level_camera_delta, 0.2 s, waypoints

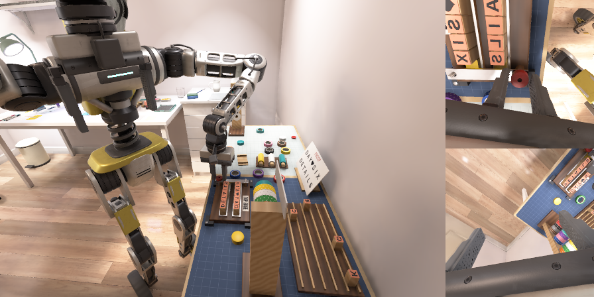R -186 116 336, 0 100 0, 70 0 71, 110. L -38 470 593, 1 100 0, -95 0 31, 29. Base. Camera 526, -3 51 86, 100 5 0

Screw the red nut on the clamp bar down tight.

R500500500 L500497500500492500500 B500500500
